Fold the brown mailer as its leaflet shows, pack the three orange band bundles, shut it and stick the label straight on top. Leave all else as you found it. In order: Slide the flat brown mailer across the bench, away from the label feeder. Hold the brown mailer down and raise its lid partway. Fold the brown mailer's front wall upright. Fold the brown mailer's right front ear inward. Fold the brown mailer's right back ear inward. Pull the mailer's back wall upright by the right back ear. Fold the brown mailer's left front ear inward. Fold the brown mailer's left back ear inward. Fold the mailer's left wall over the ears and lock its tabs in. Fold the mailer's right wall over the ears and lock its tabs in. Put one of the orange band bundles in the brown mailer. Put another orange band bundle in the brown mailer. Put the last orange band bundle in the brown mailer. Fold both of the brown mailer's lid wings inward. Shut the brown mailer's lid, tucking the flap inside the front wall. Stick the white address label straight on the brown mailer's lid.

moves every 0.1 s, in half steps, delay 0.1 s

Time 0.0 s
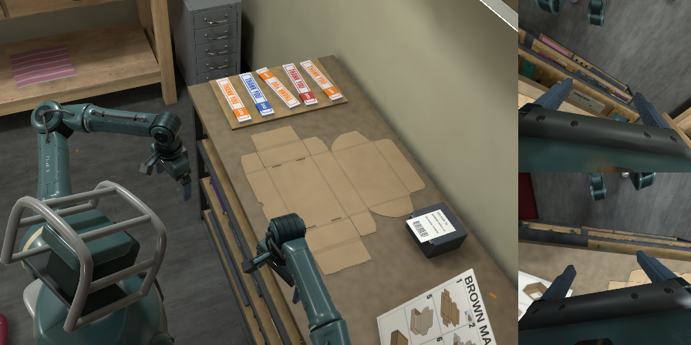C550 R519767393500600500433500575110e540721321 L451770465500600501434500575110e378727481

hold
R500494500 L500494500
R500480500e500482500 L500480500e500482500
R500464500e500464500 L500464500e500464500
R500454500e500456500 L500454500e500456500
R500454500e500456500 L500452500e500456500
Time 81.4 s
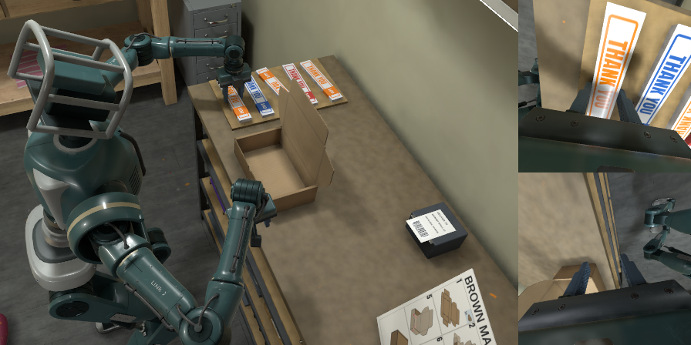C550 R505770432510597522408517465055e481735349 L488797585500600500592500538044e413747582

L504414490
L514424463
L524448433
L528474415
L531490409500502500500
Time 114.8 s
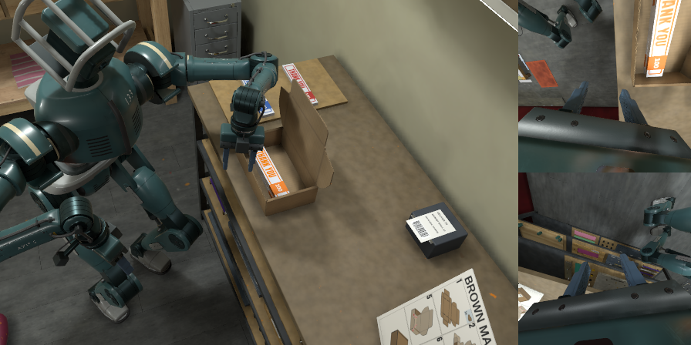C550 R427770404524597503422517560055e342735383 L493760475492598483600509504057e510736551

B507477559
B508475564
B509473569
B509471573
B510470577
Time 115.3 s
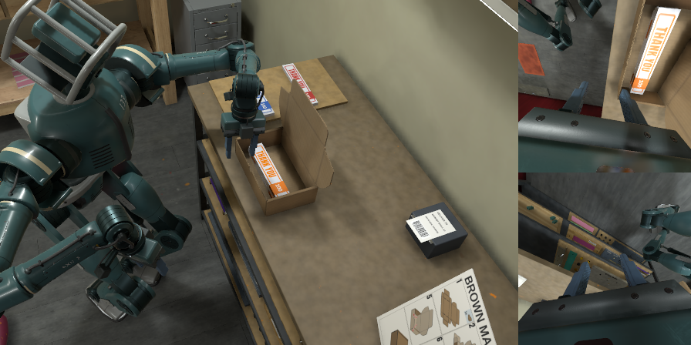C550 R447770403522597508410517540055e369735363 L494760487496598482596509527057e494736565

B510469579
B510468581
B510468581
B511468581
B511469579
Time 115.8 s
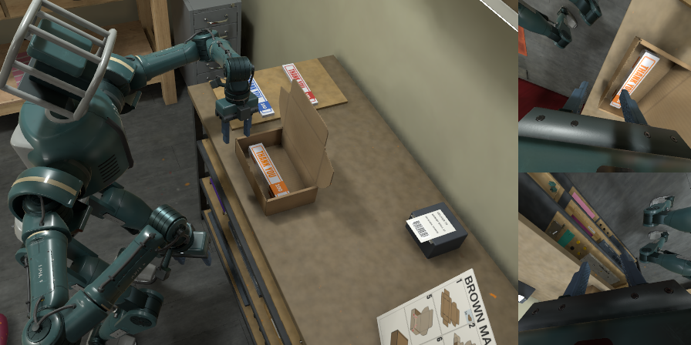C550 R472770408519597515402517510055e409735347 L491760503501598481583509555057e468736577

B510470576
B509472573
B509473569
B508475564
B507477559
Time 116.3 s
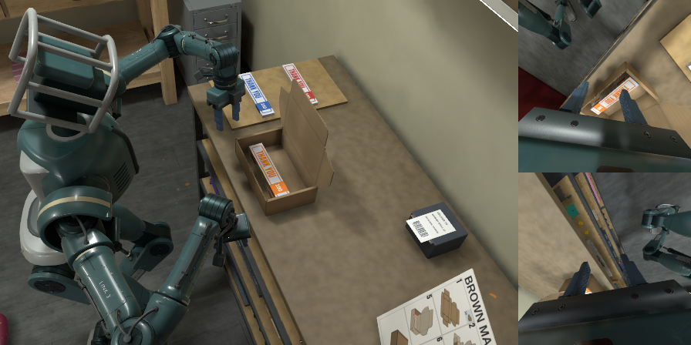C550 R493770420514597519403517483055e450735343 L484760516507598482564509576057e441736581

B506479552
B505482545
B504486537
B503489529
B502492521
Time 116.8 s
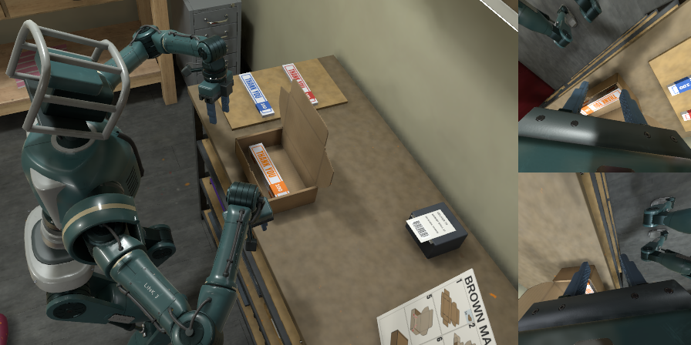C550 R504770430510597522408517466055e477735347 L478760523510598484550509586057e423736579

B501495512
hold
hold
R533486515510504504503 L530486527497510497500
R567472532520508511500 L558470555494520492500
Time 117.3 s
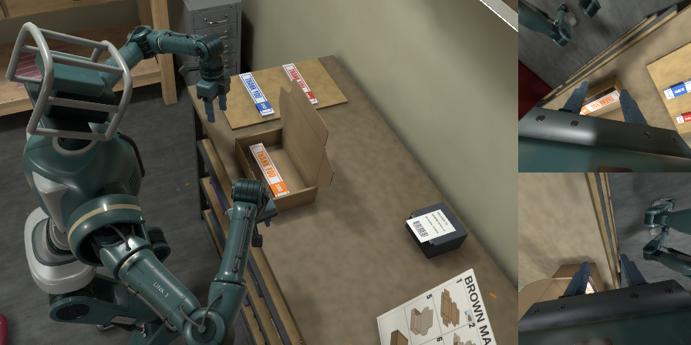C550 R506770432509597523408517464055e483735349 L478759525510598484548509587057e419736578

R581468538523510514500 L571466565493524490500
R579466536524510513500 L571466565494526489500
R578466535524510513500 L570466563496524487500
R578468535526510514500 L572468560496524487500
R578468538524510515500 L581472552496524487500
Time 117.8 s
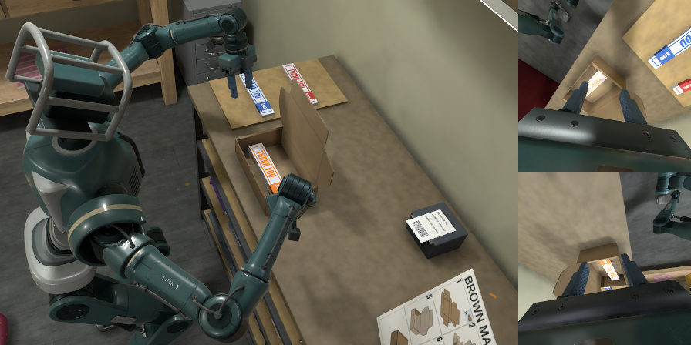C550 R527761442500590543404511476058e490736357 L497750542515596475567508573057e424734575

R577472539521508515500 L586478541496522487500
R574478542520508514500 L591486522497520489500
R570484543520508514500 L591494508497518489500
R568490551520508514500 L561498501
R564496558517506511500e527488575 L523502500501502496500e517490480
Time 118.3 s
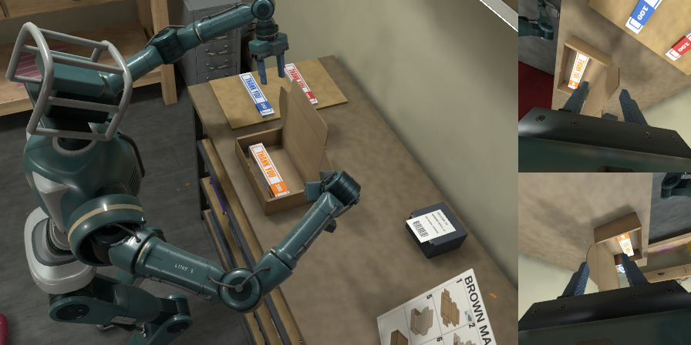C550 R547755454491579560401500484058e498737372 L520746549518593468581504559057e440726560

R543498542510504507500 L504502501e497494503
R517498517 Le499496504
R503500500
hold
hold
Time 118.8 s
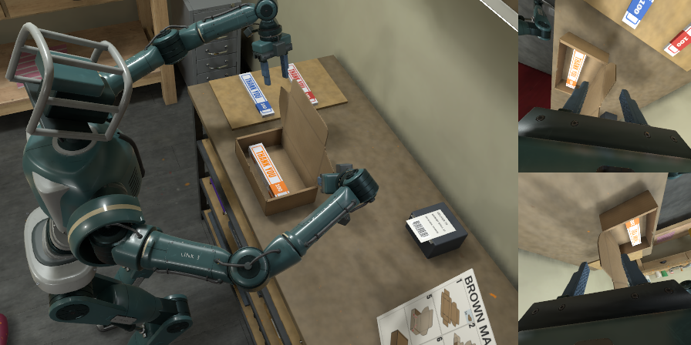C550 R555755461488575565401496486058e502735384 L521746549519593468581503558057e442725558

hold
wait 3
R501500501
hold
hold
R496526524500502500500 L506532497500502500500
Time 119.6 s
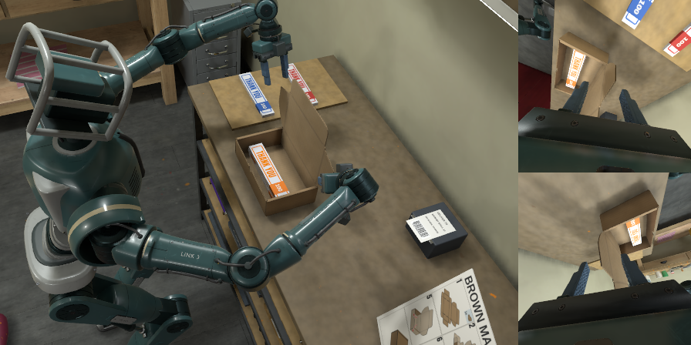C550 R555755461489575565401497487058e502735384 L521746549519593469581503559057e442725558

R492550545 L513562493
R492554548500502500500 L514568491
R493538535500508500460 L508550486500494500460
R490520518500522500460 L501524484501480499460
R486506506501532499460 L496506490503468500460
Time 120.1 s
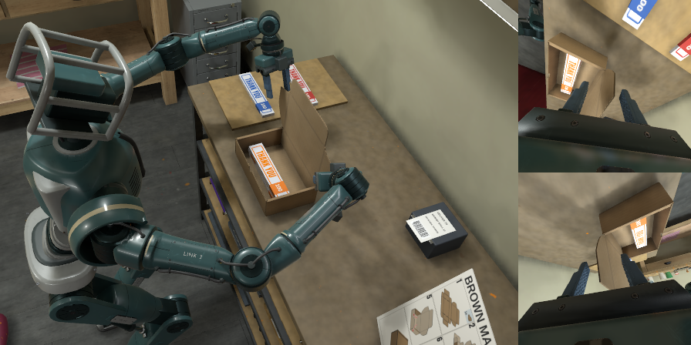C550 R553765471491575566401497490056e503740386 L524758547520593469580503559054e442732560

R487498499500534497460 L493498493501466499460
R490498501500528497462 L496498493501472499464
R494498503501516499500 L499500496501484499500
R496500501500510500500 L497502497500490500500
R484502502499530501500 L490502490500470500500e483498517
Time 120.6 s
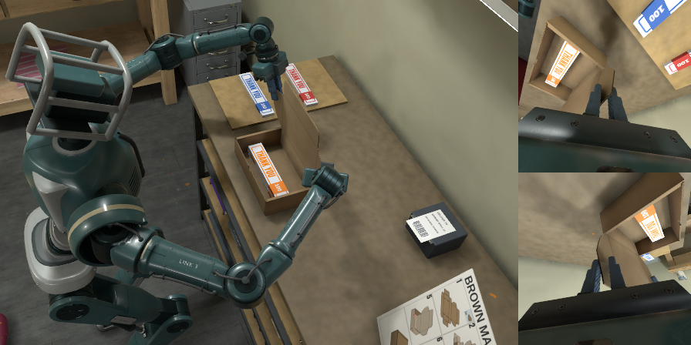C550 R551765471510575566401499516012e500741377 L523759545528593476563501578010e438735565

R475506500499556501500 L482506485501444499500
R467512499503566494500 L474508478504432493500
R465516502504568487500 L473512473504430487500
R466520506507568487500e504544516 L476514473503432483500e483508514
R469522509510568490500e514556542 L480514472501432484500
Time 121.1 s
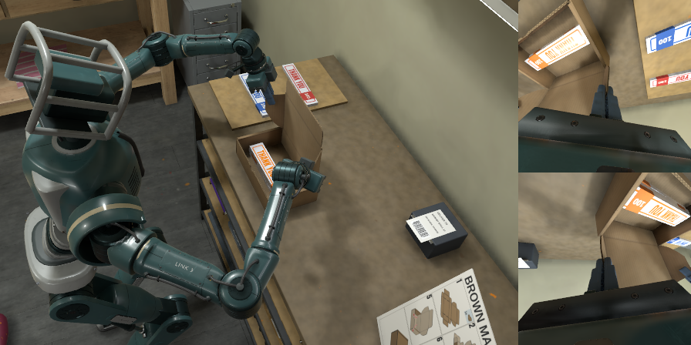C550 R543766474543570557418504558002e498738371 L518759539543590494521497598002e430737571

R475524511513568490500 L484518470498432482500
R476526513515564487500 L484520470497436477500
R477530509518552484500 L484524473498450473500
R482532504518538482500 L483526477501464473500
R486534497514522477500 L482530485507482473500
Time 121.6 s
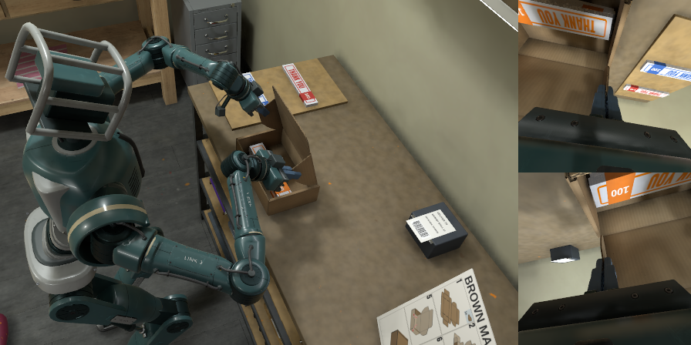C550 R534769477580550532464499593002e501750386 L513763531559577523463501593002e430740571

R489536492510506473500 L480532492513496473500
R491540486505496469500e489526475 L479538496518506473500
R493540484501492467500 L479538499521512473500
R496530487498494482500 L486528500514510486500
L493514501
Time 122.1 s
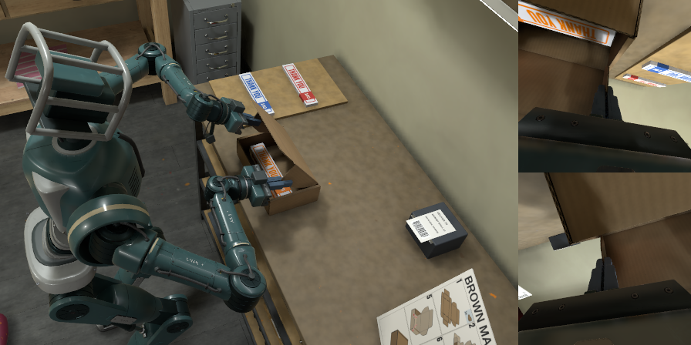C550 R530776476592517535465497594002e499760384 L508770528580551532461503592002e424749574

hold
hold
L496508501499498504517
L490506499
L475498494e497492503
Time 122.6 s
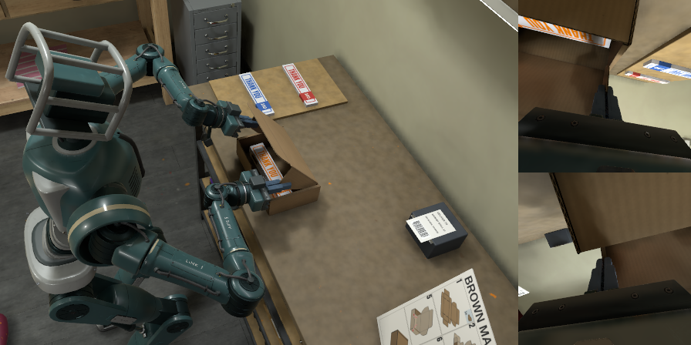C550 R529777475592514536464498593002e498760383 L506771528581548532463501593006e422750575

L463482495500500506500e490480510
L458470512509510517500
L459458530520518528500
L468450541526528539500
L479444541530534547540
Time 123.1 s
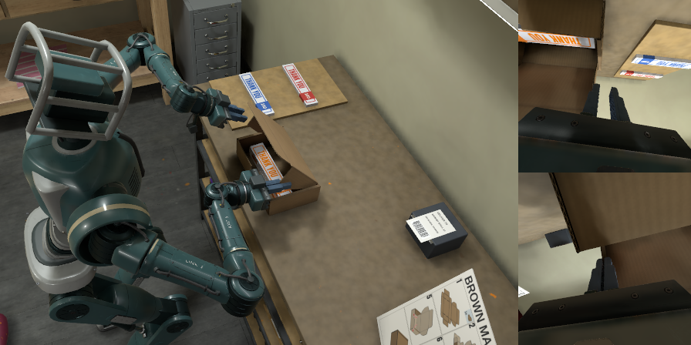C550 R529776475592515536464498593002e498760383 L496764532576558530473487595019e417743579

L492436531529538548540
L502432518527542547537
L511428506524546547500
L518428493523548545500
L527436479519550544500
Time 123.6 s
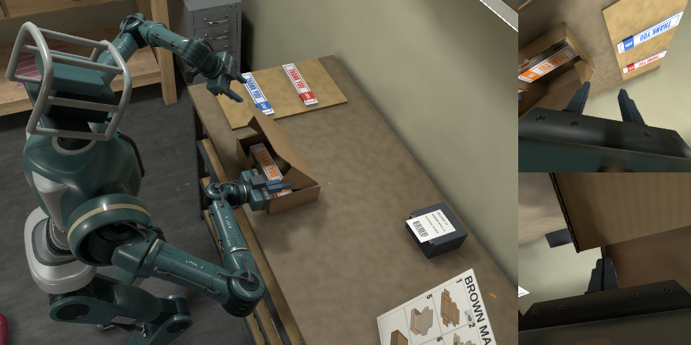C550 R529776475592515536464498593002e498760383 L496745538556580522522460589056e415727579

L535448470517552542500
L544466459514554540500
L549482450510556538500
L552496447507556538500e569472425
L552504445504554533500e559464420
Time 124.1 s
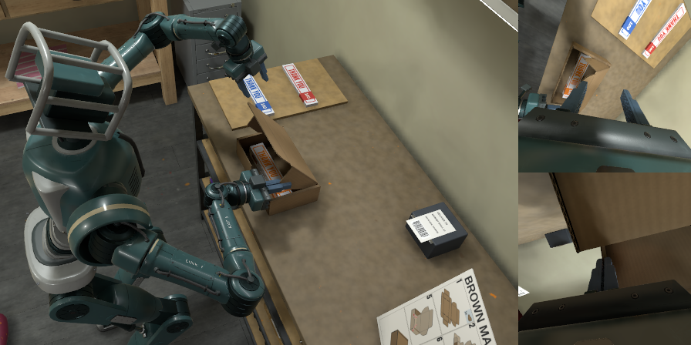C550 R529776475592515536464498593002e498760383 L506735527531595512575469558061e433715564

L558510436503538520500e553472418
L562516426501518507500e555490416
L555530419e550506423
L541542422500500500500e541514436
L511546446500500503500
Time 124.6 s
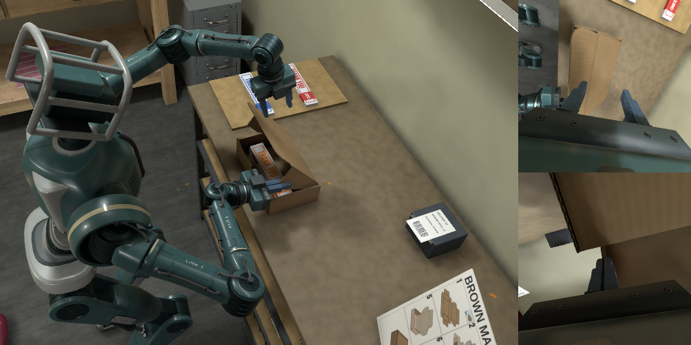C550 R529776475592515536464498593002e498760383 L521740507519598508590479537061e448710542

L483544475497500506500
R503510497496504504500 L477542492493498510500
L484540496494498514500
L493544499494500517500
L497548500493500516500
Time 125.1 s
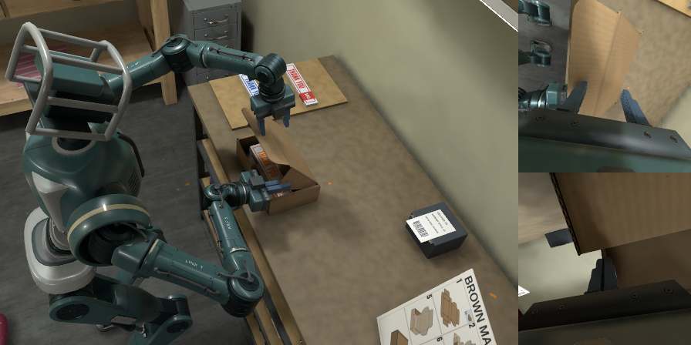C550 R529777475592514536464498593002e498761383 L518750501510599504592489539061e452716539

L494548500494500511500
L494546500497500509500
L501542501499500507500
L509538506500500503505
R506502497 L517534508
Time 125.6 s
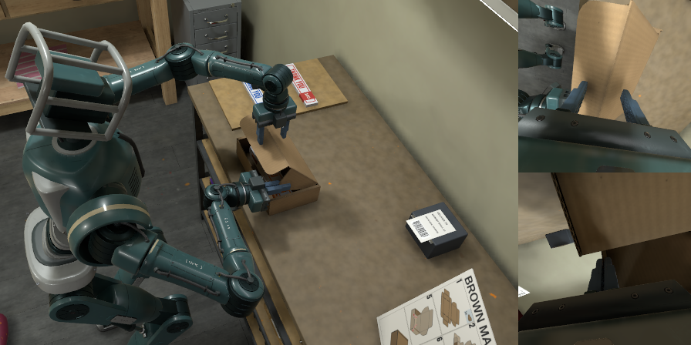C550 R529778475592515536464498593002e498761383 L517760500500600500592500539062e454722538

L520530511501500499485
L516524510
L510520507
L504516504
hold
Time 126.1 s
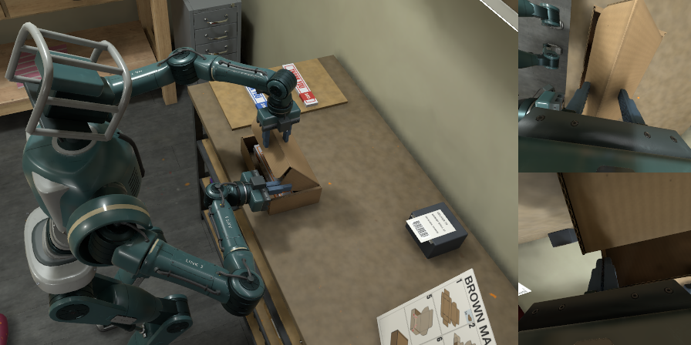C550 R530777475593515534466499594002e498761383 L520764502500600500592500538051e455724537

hold
hold
hold
R496504499500498506515 L509514503500504500492
R489508494 L513518504500506500490
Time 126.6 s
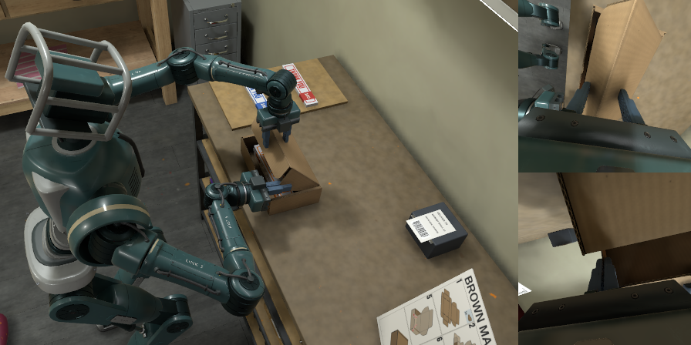C550 R530778475593515534466499594002e498761384 L520764502500600500593500538051e455724537

R469512486 L514516506500504500490
R456516479 L510512504
R460514475499504501500 L507508504
R476508468499510501500e496506499
R500496446497520509500e497492489
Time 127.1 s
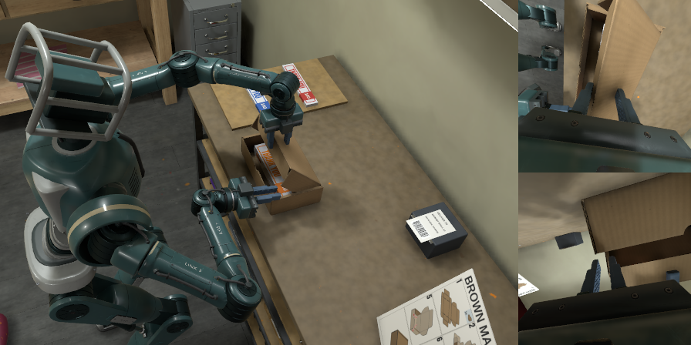C550 R521781469593518532467499594017e497764381 L522766502500600500594500535041e456725535

R525484426494528517500e497480469 L503508503501500499500
R550474426490518513500e491462446 L499518501504500490500e492500523
R568468437483502506513e484448431 L494528500507500482500
R569466450469490503500e481440428 L489530500510500479500
R566470459456482504500 L489532500508498477500
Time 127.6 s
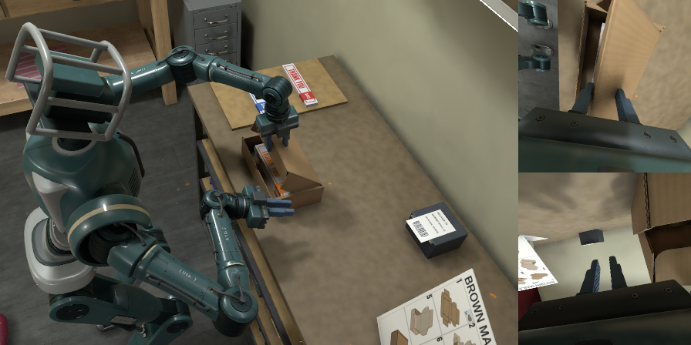C550 R532775452594528518479508597023e495756370 L521769501510599504593490535041e454725539

R569476470451480505500 L489534500508498477500
R575482484449478503500 L492534500508500480500
R578492501449474503500 L493534501508500480500
R578500512449474503500 L493536501508500480500
R575506526451472502500e521472532 L493536501508500480500
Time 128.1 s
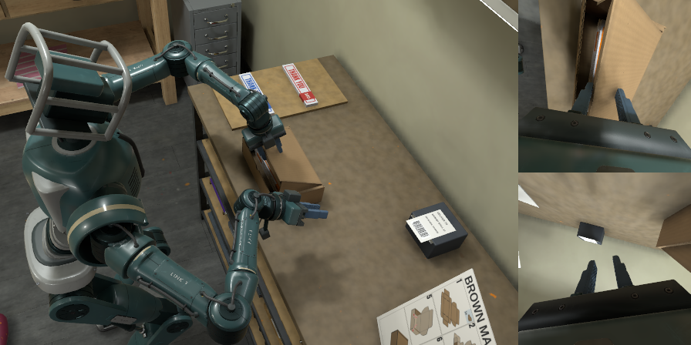C550 R552770447589541522459549577030e492744360 L518775500531594511588467533041e450727548

R571510536451470502500 L494534503507500484504
R570512541451470502500 L496520501497500506500
R568514542453470502500 L494508500489500528500
R568514542455468500500 L487506496485500538500
R568514542455466500500 L480510494485500541516
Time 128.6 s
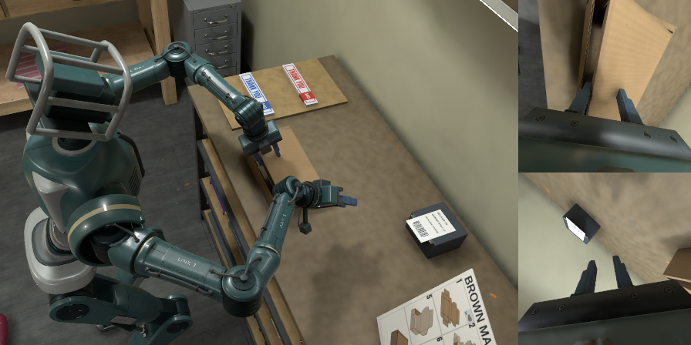C550 R571773457581553524442574534030e498737372 L516780500528595510589470533046e449729550

R568514542455464500500e520472571 L479518493487500533500
R568514542456464499500 L483524494492500523510
R571514545462468499500 L486528497494498517500
R567516543470474499500 L489530497496498513500
R541512527484484499500 L493528499
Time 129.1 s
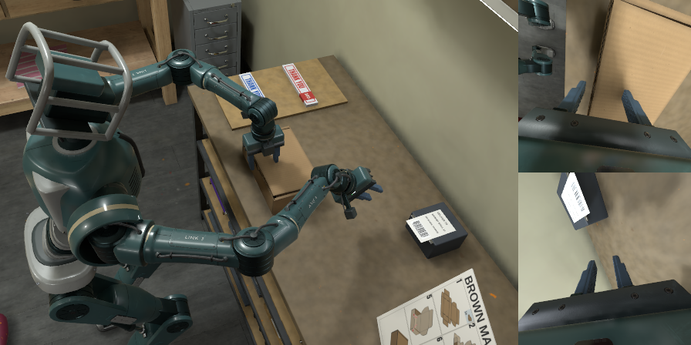C550 R591776469573563526439578484030e504732393 L512785498506600502593494535066e452733546

R513506510494494500500 L496524501
hold
L497516500
L497498500e499490499
L497476500
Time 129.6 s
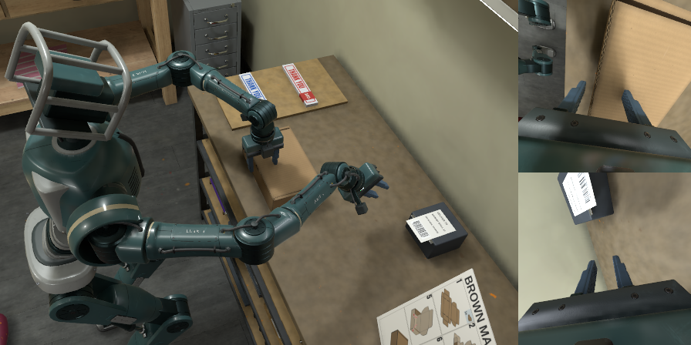C550 R594777471572564527440577478030e504733401 L512786498506600502593494536066e452735546

L497456500499500504500
L499450501
L500470500
L500490500
hold
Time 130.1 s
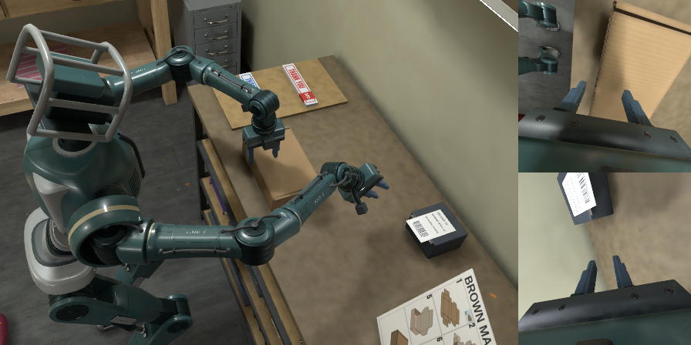C550 R594777471572564527440577478030e504734400 L511778498503600501593496535066e452730545

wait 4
R500502500
hold
hold
hold
B500498501
B500494501
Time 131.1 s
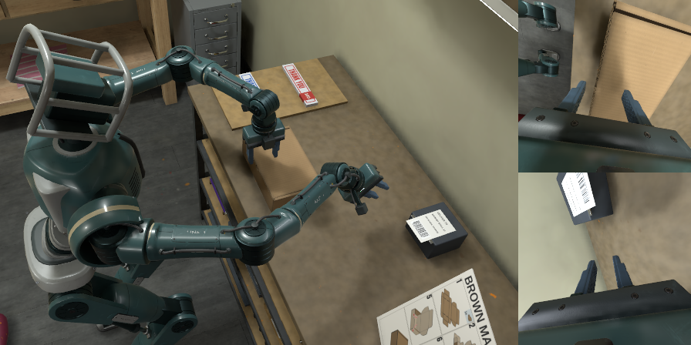C550 R594778471572564527440577478030e504734400 L511777498503600501593496535066e452730545

B501487502
B501481502
B502475503
R500500500 B502471503
B502468504
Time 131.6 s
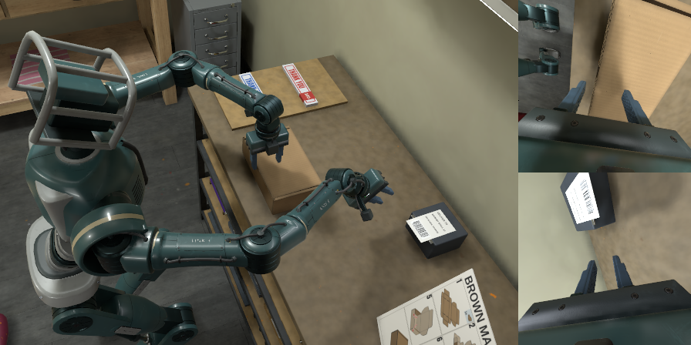C550 R597778465572564527440577477030e508734394 L514777492504600501593496536066e454730539

B502467504
B502466504
B502467504
B502469503
B501473503
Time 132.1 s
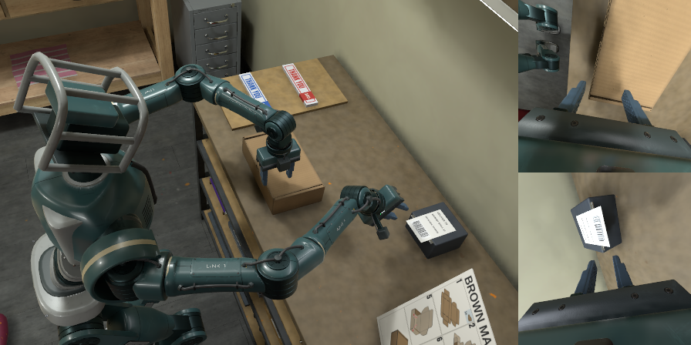C550 R605778452571564528440577477030e517734380 L522777477503600502593496538066e461730523

B501477503
B501482502
B501489501
hold
hold
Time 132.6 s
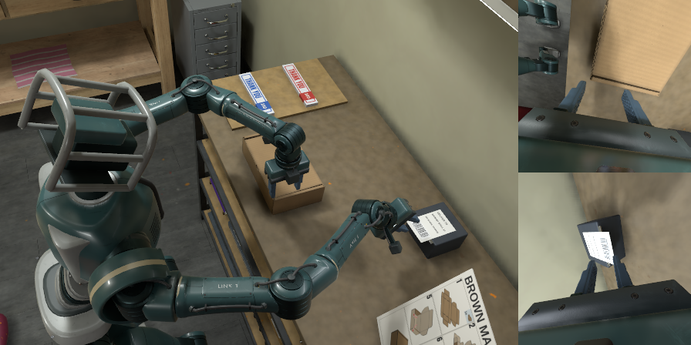C550 R610778443571564529440577476030e523734370 L527777468503600502592496538066e465730513

hold
hold
hold
R506524500503502491500
R513546501506502483500
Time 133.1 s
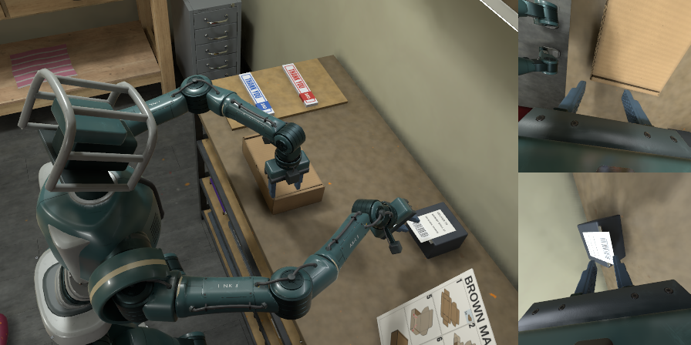C550 R610778444572563529441577477030e523734370 L526777468503600502592496538066e465730513

R525546506507502484500
R538526513504500490500
R537510514500500494500
R528502511500500497470
R514490506
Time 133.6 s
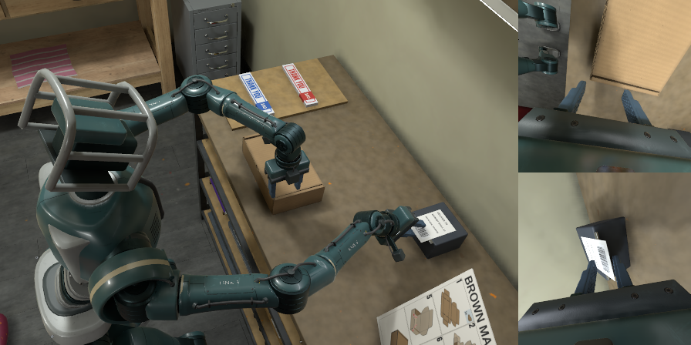C550 R618786446578555530449584480030e522741376 L527777468503600502592496538066e465730513

R504482501
R506484500
hold
hold
hold
